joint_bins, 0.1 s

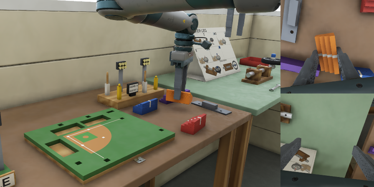R joints 82 79 -66 113 -85 106 -146, 472 -501 266, 0 0 -100, 0 100 0, 128. L joints 85 7 -102 103 -98 79 -67, 489 -77 60, 0 0 -100, -25 97 0, 43. Torso joints 718. Base. Camera -19 803 367, 59 -75 -29, -78 -63 4

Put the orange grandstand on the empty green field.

128 128 128 128 128 128 128 255 130 139 128 137 128 128 122 67 128 128 128 128
